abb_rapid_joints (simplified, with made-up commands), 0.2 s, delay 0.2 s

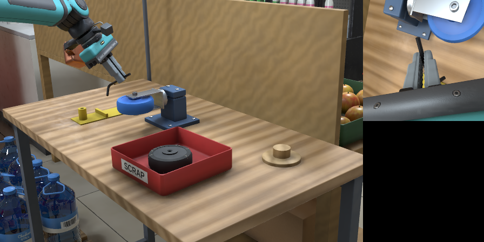R joints -55 -9 111 -33 66 -75, 467 391 137, 54 -9 -84, -56 -78 -28, 5. Camera 330 -959 481, 21 92 -34, 97 -23 -4
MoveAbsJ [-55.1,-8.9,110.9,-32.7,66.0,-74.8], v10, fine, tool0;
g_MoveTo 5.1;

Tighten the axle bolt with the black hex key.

MoveAbsJ [-53.6,-16.7,118.7,-46.8,59.8,-39.4], v300, fine, tool0;
g_MoveTo 0.0;
